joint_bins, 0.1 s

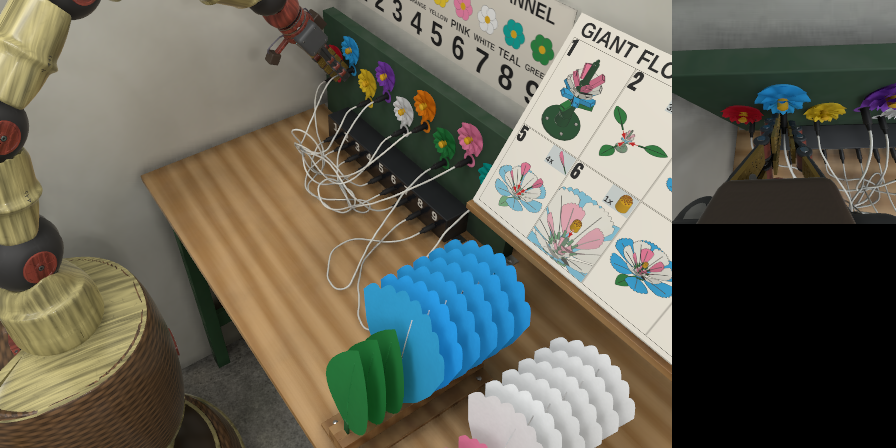R joints -23 10 32 76 -22 29 34, 748 250 182, 58 5 -82, 8 -100 0, 11. Torso joints 67. Camera 179 -831 919, 32 63 -71, 88 -48 -4

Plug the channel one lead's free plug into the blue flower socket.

128 129 128 127 128 128 128 2 128
